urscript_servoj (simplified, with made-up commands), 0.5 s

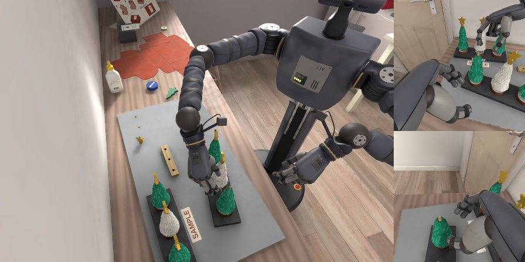R joints 90 22 -93 60 119 -49 3, 666 -9 218, -28 41 -87, 83 56 -1, 43, tips 15 17 125, 24 76 125, 6 76 125, -10 41 65, -21 40 58. L joints 66 59 -62 129 55 -64 85, 503 124 239, 7 -53 -84, -100 -8 -3, 43, tips 15 -18 124, 24 -75 125, 6 -76 125, -9 -40 66, -22 -39 59. Torso joints 763. Base. Camera 986 184 883, -49 -43 -75, -67 74 1
right: servoj([1.5776, 0.3888, -1.6254, 1.0476, 2.0843, -0.8607, 0.0531])
right: rq_move(140)
right: set_thumb([0.015, 0.017, 0.125])
right: set_index([0.024, 0.076, 0.125])
right: set_middle([0.006, 0.076, 0.125])
right: set_ring([-0.010, 0.041, 0.065])
right: set_little([-0.021, 0.040, 0.058])
left: servoj([1.1541, 1.0280, -1.0843, 2.2429, 0.9614, -1.1115, 1.4857])
left: rq_move(141)
left: set_thumb([0.015, -0.018, 0.124])
left: set_index([0.024, -0.075, 0.125])
left: set_middle([0.006, -0.076, 0.125])
left: set_ring([-0.009, -0.040, 0.066])
left: set_little([-0.022, -0.039, 0.059])
set_torso([0.763])
set_base([0.000, 0.000, 0.0000])

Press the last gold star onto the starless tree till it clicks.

right: servoj([1.5833, 0.6171, -1.6788, 1.1621, 2.0393, -0.8587, -0.0581])
right: rq_move(141)
right: set_thumb([0.015, 0.018, 0.125])
right: set_ring([-0.010, 0.041, 0.066])
right: set_little([-0.021, 0.039, 0.059])
left: servoj([1.1508, 1.0284, -1.0861, 2.2431, 0.9570, -1.1091, 1.4866])
left: rq_move(140)
left: set_index([0.023, -0.076, 0.125])
left: set_little([-0.021, -0.039, 0.058])
set_torso([0.764])
set_base([0.000, 0.000, -0.0002])
